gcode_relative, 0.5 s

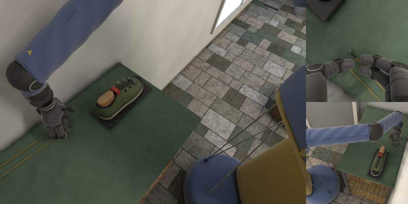R 939 -119 29, 0 1 -100, -10 100 1, 11, tips 0 -17 158, 15 16 160, -15 16 160. Base. Camera 585 218 792, -2 -54 -84, -100 -4 5

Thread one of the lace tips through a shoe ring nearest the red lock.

G91 G1 X5.1 Y-2.2 Z-17.7 A0.1 B0.2 C0.5 S11.1
